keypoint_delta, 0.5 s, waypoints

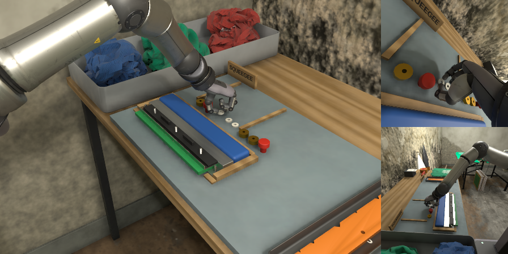R 67 554 867, 0 100 0, 97 0 23, 5, tips 14 25 91, 15 50 92, 5 37 55, -8 34 49. Base. Camera 582, -2 57 82, 100 3 0

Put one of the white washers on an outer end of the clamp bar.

R500482500505501502494501500t501508497i501493497m500501498r500501499 B500500500
